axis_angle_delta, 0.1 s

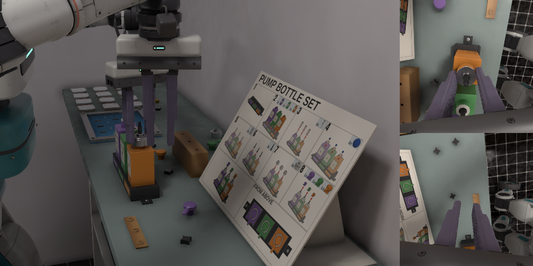R 390 -320 229, 0 0 -100, -99 14 0, 21. L 372 -55 139, 0 0 -100, -93 -38 0, 34. Base. Camera 307 -1092 509, 18 93 -33, 98 -18 2

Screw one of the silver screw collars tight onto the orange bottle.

right position: 0.0 0.0 0.0
left position: 0.0 0.0 -0.1; rotation: -0.07 0.10 -0.99 0.3; gripper: 4.9
base: 0.0 0.0 0.0
